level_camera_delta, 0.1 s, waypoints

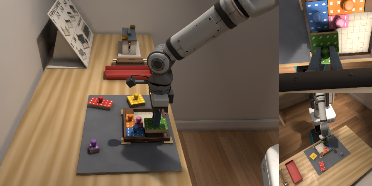R 76 567 693, 0 100 0, -7 0 100, 16. Camera 639, 2 55 83, 100 -4 0

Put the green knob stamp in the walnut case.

R500498500500500500484
